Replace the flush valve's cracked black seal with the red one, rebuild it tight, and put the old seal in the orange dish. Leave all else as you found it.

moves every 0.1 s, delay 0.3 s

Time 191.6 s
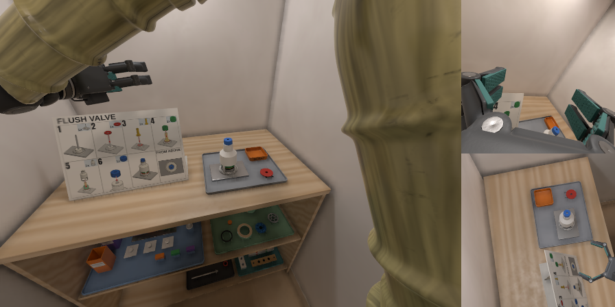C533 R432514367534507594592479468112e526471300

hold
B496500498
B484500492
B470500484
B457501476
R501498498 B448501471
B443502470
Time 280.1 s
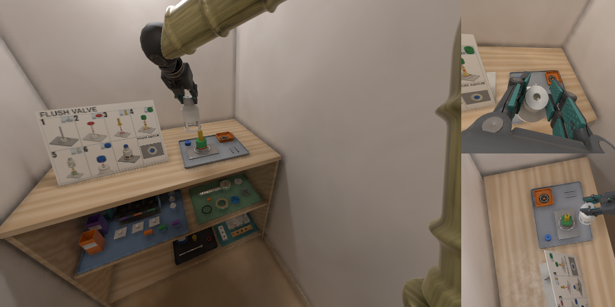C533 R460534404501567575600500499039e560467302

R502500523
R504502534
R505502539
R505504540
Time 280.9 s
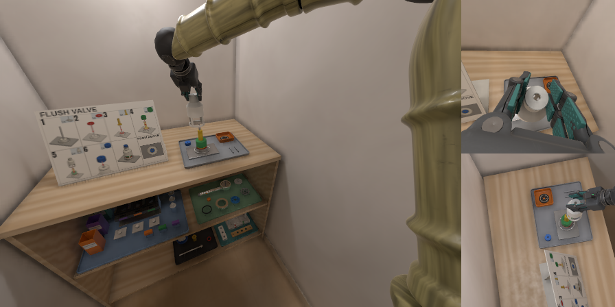C533 R462536424501567574600500499039e558476314

R500537500e495505507
R500533500e495505506
R499526499e496504505
R499524498e496504505
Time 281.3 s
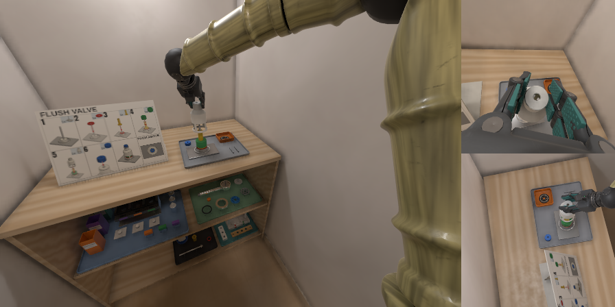C533 R462550428501567575600500499039e556478318

R500523500e496504505
R500525500e495505505
R500524499e495505505
R500520499e496504505
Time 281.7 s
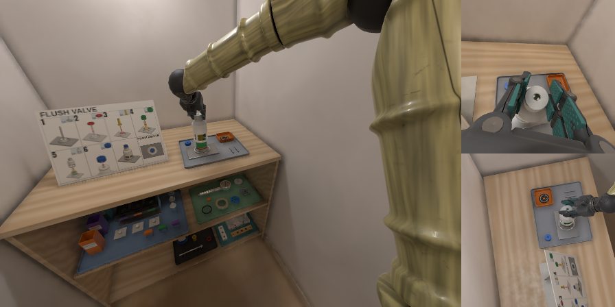C533 R462562428501567575600500499039e553480320

R500516500e497503504
R500513500e497503503
R500511499
R500506499
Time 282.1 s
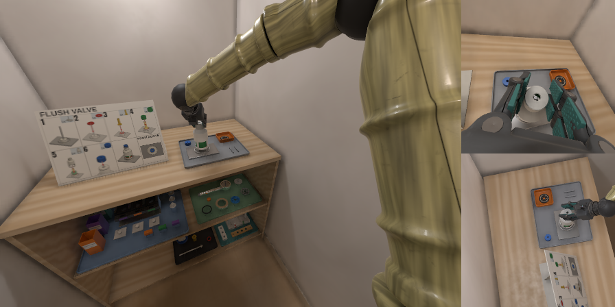C533 R462571428501567575600500499039e551482322

hold
hold
R500500499500500500517
hold
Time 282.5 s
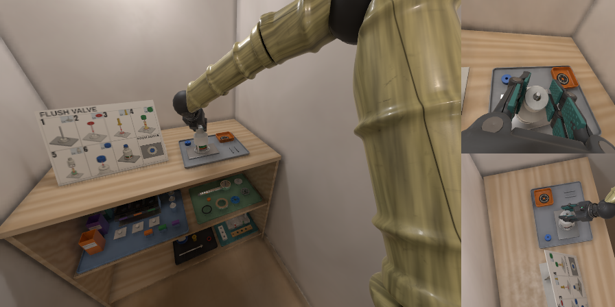C533 R462575428501567575600500499039e550483323

hold
hold
R500497500499500500500
R500489497497500500500
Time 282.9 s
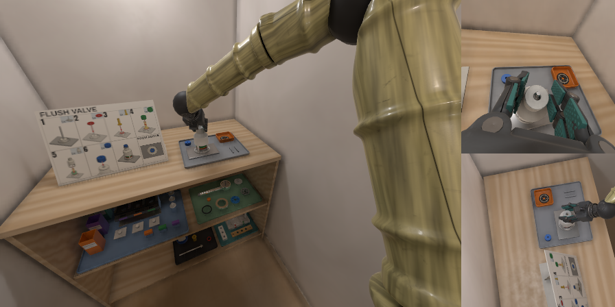C533 R462575428501567575600500499056e550483323

R499478493494499500500
R498466489491500500500
R497461489487500500500
R488468500484500500500
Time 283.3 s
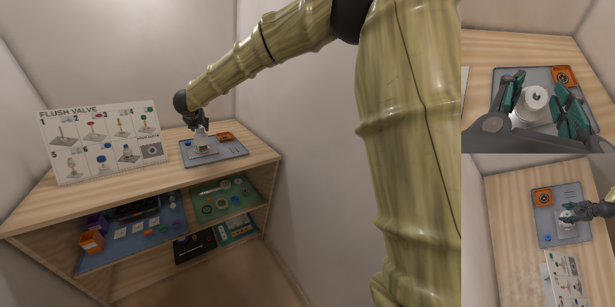C533 R462572427501569573600500499056e553482322

R479480513483500500500
R471497526484500500500
R468509532486500500500
R468517534486500500500
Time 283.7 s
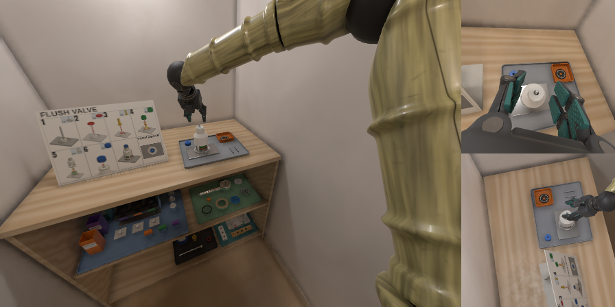C533 R458557425500582558600500499056e554486328

R470521533486500500500
R474530528486500501500
R480538521486501501500
R488545513487500500500
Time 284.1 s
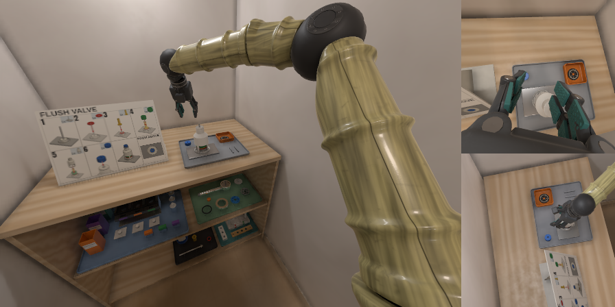C533 R446561438500593537600500500056e537505342

R493548506487500500500
R498548502488500500500
R500545500489500500500
R500535499492500500500
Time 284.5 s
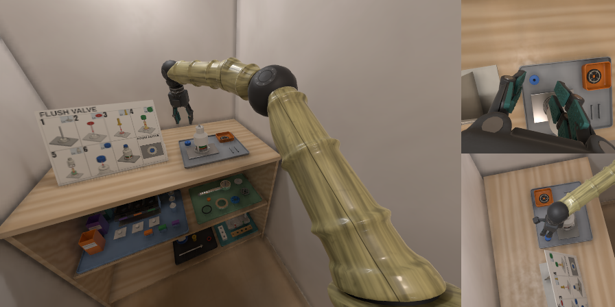C533 R438578445500599517600500500056e523527351

R500523499494500500500
R500511499
hold
hold
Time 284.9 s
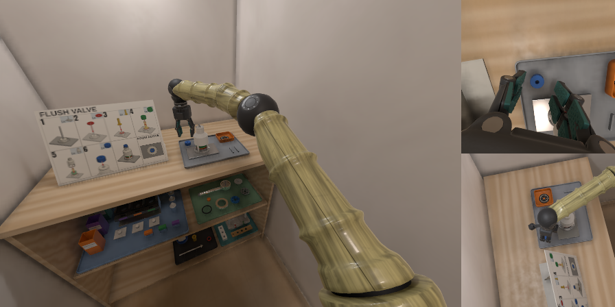C533 R438595445500600502600500499056e519539355

hold
R499509500500500500491
R499519500
R499522500
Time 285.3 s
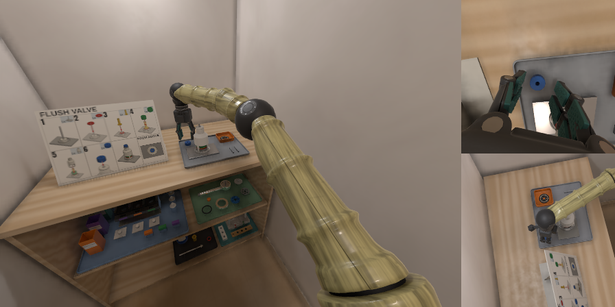C533 R438596445500600500600500499056e518540355

R500518499
R500509499
hold
hold
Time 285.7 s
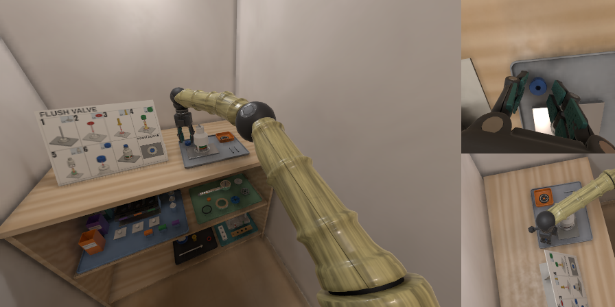C533 R438604445500600500600500500047e519543356

R500500500500500500480
hold
hold
hold
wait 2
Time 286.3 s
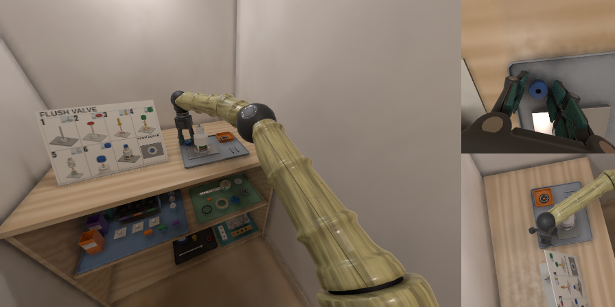C533 R438605445500600500600500499047e520543357

R500500500500500500493
hold
R500497500
R500487500
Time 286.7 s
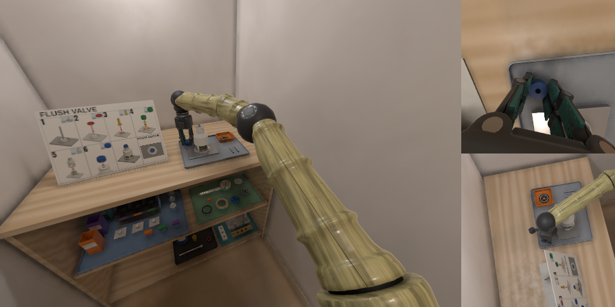C533 R438605445500600500600500499031e519543357

R500474500500499500500
R500460499500498500500
R500452498500496500500
R502449497500495500500
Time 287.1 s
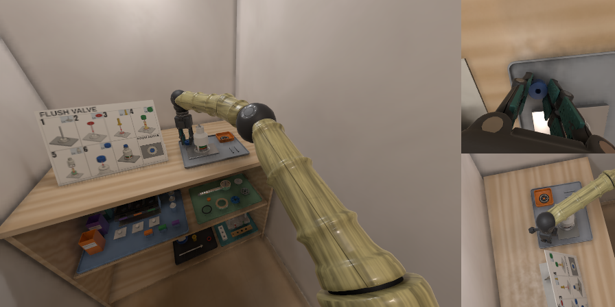C533 R438603445500600500600500499031e519542356

R505449494500495500500
R513452488500495500500e511469492
R521456482500495499500e529462492
R528464475499495500500e546459493
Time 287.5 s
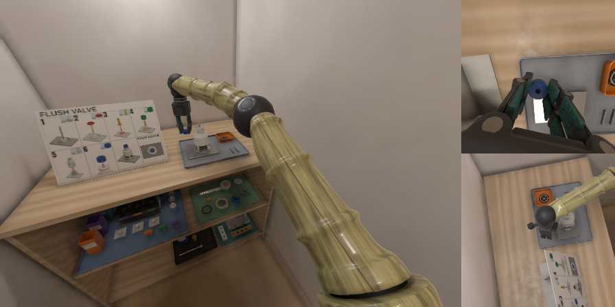C533 R439582445499600500600501506031e517534352

R533473471499495500500e555461492
R536481469499495500500
R535485469499496500500
R527489475499497500500
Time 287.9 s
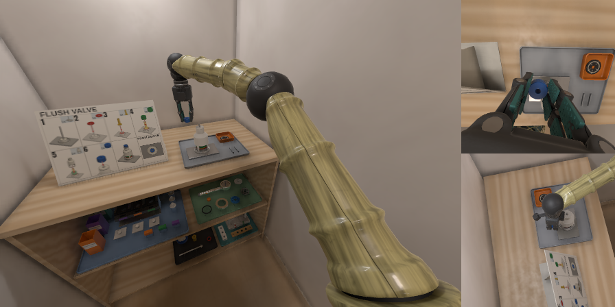C533 R446566438500600501599500512031e528521350

R519493482499498500500
R509497491
R503500497
hold
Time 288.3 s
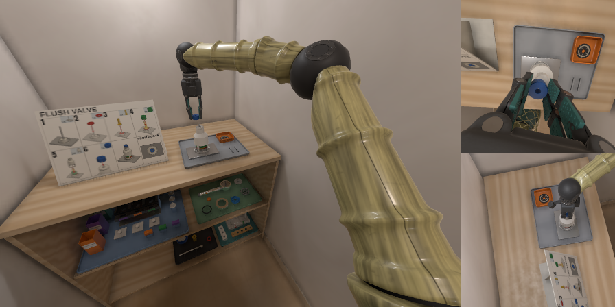C533 R461558424500600501598500519031e553507345

hold
R498507506
R497514511
R497517510
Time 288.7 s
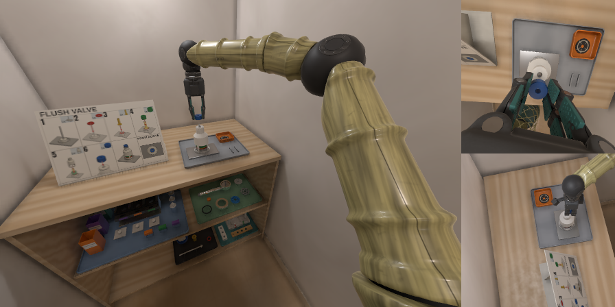C533 R463558423500600500598500519031e554506344

R499513505500500500500
R500509500
R500509500
R500509501
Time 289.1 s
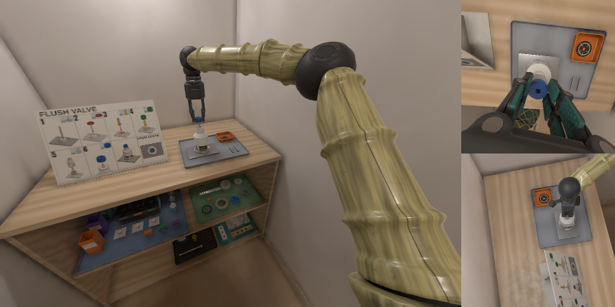C533 R462563426500600500598500519031e552510346

R500508500
hold
hold
hold
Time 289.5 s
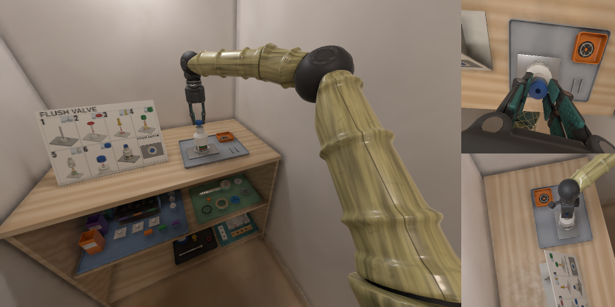C533 R462566427500600500598500519031e553511348

R500501500500522500500
R500501500500544500500
R500501500500553500500
R499501500500553500500
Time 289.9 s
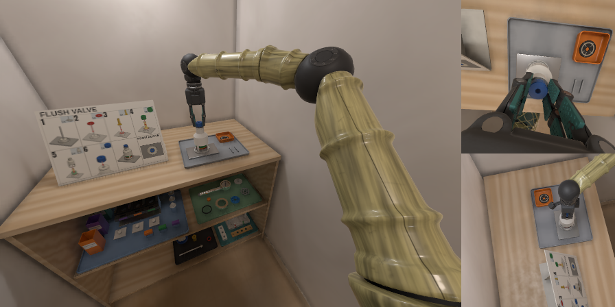C533 R462568426500600500599500516031e553510347

R499501500500554500500e489484488
R499501500501554501500
R500501500501554500500
R500501500501553500500
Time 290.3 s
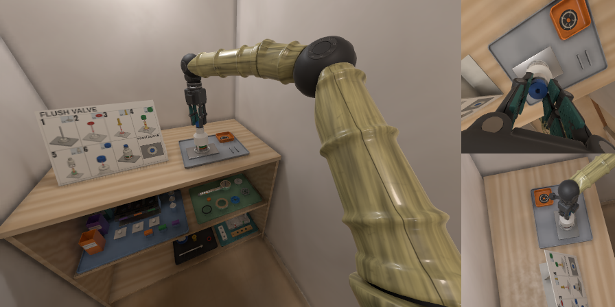C533 R462568426500600500581500442031e549505343

R499501500501553500500
R499501500501554500500
R499501500501554500500e481486485
R500501500500550500500
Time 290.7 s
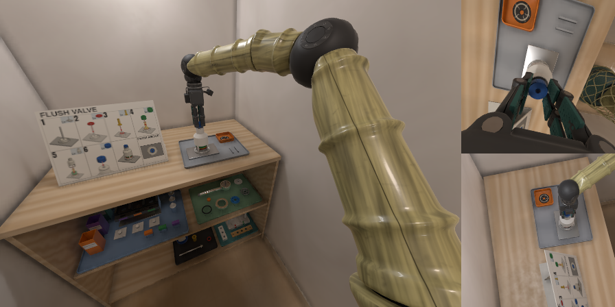C533 R462568426500600500515500401031e544499338

R500500500500531500500
R500500500501511499500
hold
R500500500500500500500
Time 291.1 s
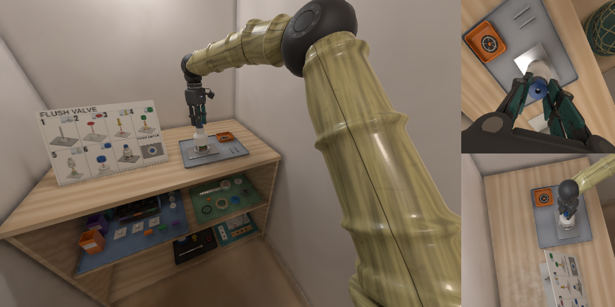C533 R462568426500600500444499417031e538495334

hold
R500500500500500500512
hold
R500499500500498500500
R499499500500496500500
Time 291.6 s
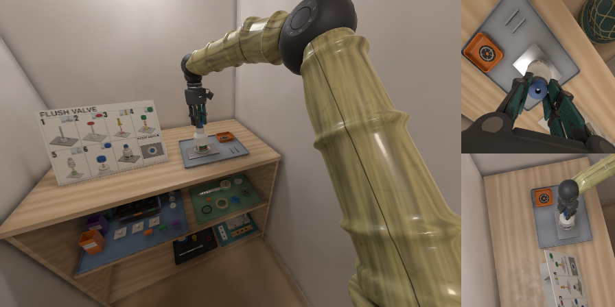C533 R462568426500600500441500419031e537495333

R499499500500491500500
R500500500500474499500
R501500500500456499500
R500500500500448500500e524518518
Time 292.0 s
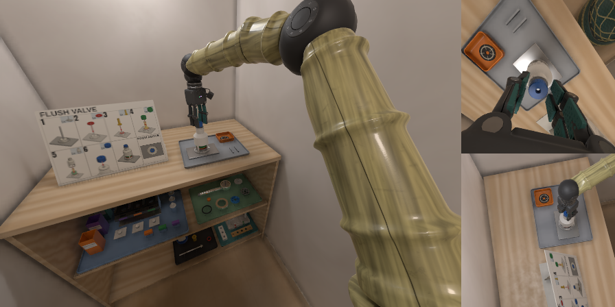C533 R462568426500600500443500418043e537495334

R500500500500447500500
R500501500500447500500
R499500499500446500500
R499500500500446500500
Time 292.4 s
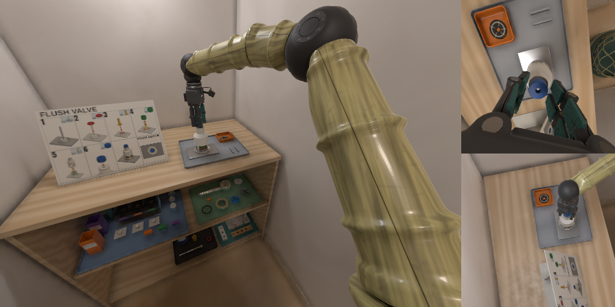C533 R462568426500600500505500400043e546501340

R500500501500446500500
R500501500499446500500
R500500499500446500500
R500500500500446500500
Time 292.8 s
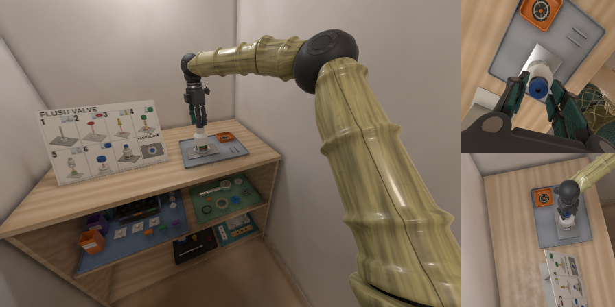C533 R462568426500600501568500427043e550506344

R500500500500447500500
R499501500500449499500e503509506
R499501500500451499500
R499499499500451500500e502508505
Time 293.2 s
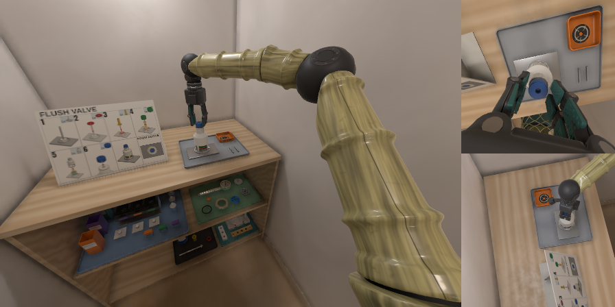C533 R462568426500600500600500499043e554512348

R500500500500448500500
R501500500500447500500
R500500500500446500500
R500500500500447499500
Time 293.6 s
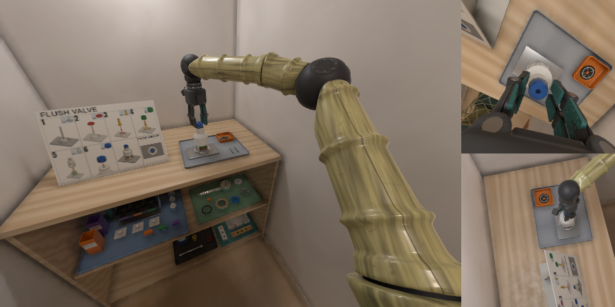C533 R462568426500600500567500574043e556517351

R499500499500447499500
R499500500500446499500
R500500500499446500500
R500501500499447500500
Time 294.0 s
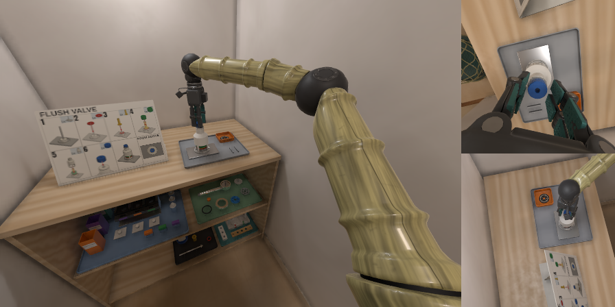C533 R462568426500600500493500600043e558523354

R500500500500448499500
R499500499500449499500
R499500499500449500500
R500500500500448500500
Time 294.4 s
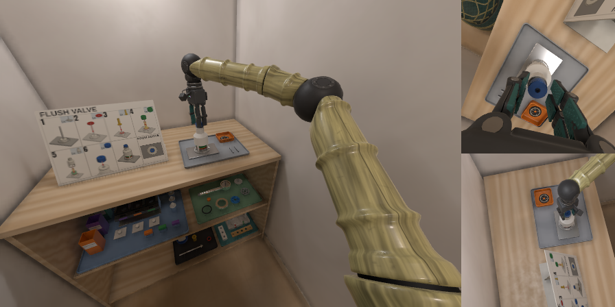C533 R462568426500600500424500565043e558528356

R501500500500449500500
R500500500500449500500
R500500500500449499500
R500500500500457499500
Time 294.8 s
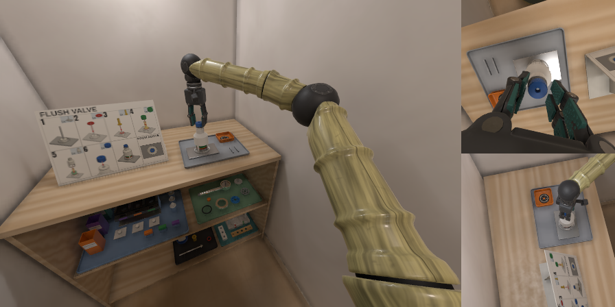C533 R462568426500600500400500493043e559532358

R499500500500476500500
hold
hold
R500500500500500500484
